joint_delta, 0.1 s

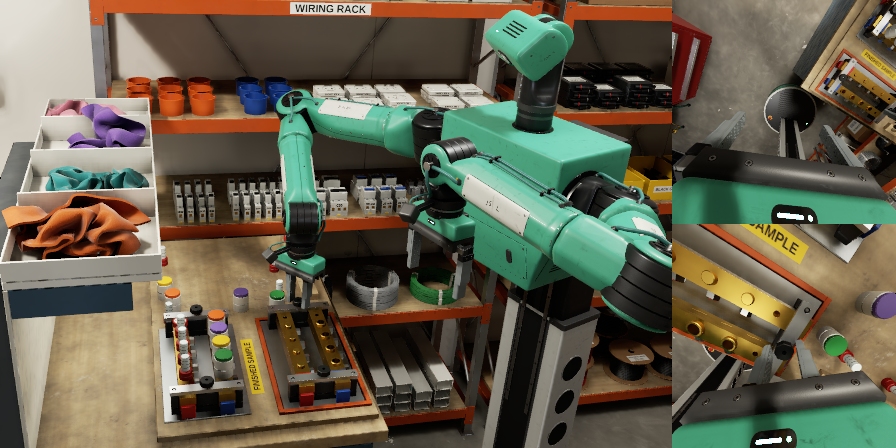R joints 77 72 -108 132 -114 71 45, 379 -324 94, 1 0 -100, 33 -95 0, 34. L joints 106 43 -82 129 110 -97 88, 400 141 395, 0 0 -100, 0 -100 0, 110. Torso joints 770. Base. Camera 1224 999 1039, -52 -74 -43, -83 55 6

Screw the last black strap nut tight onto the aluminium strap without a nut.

R525499473499505491236500 L501500500499501499500500 B500500500
